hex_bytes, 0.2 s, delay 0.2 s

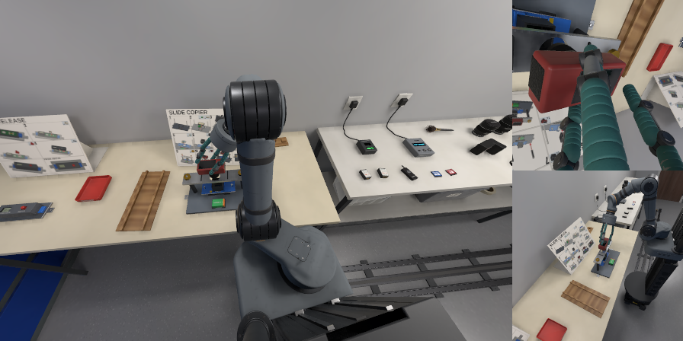R -193 531 426, -57 82 -5, -32 -28 -90, 63. Base. Head -13 54. Camera 760, 0 80 59, 100 0 0

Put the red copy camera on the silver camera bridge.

8127E683A7E77DE7F3954800800800800800
